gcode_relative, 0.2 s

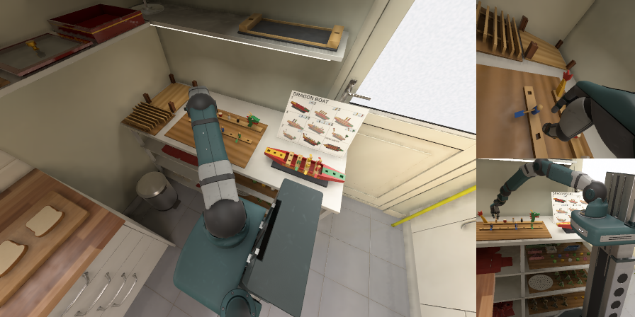R 553 -569 931, -1 0 -100, 64 -77 -1, 14, tips 15 26 124, 16 67 126, 7 44 74. Base. Head -65 55. Camera -28 107 1671, 24 -52 -82, -91 -42 0

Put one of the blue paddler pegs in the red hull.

G91 G1 X0.0 Y0.0 Z0.0 A0.0 B0.0 C0.0 S14.6
M100 (base) 27.1 0.0 -0.1
